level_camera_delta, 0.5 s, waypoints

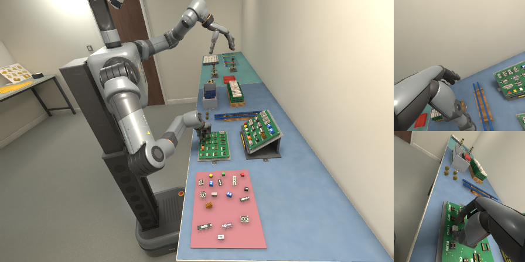R -37 612 835, 1 100 2, 46 -2 89, 6, tips 16 30 123, 25 61 125, 6 45 63, -14 42 56. L 109 187 1021, 0 100 0, -98 0 -22, 96, tips 17 13 122, 29 -106 123, 6 -107 125, -18 -107 121. Base. Camera 1509, -7 56 83, 99 12 0

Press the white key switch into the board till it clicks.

R498493483498495500501t500500500i500501500m500500510r500498509 L500499500 B500500500
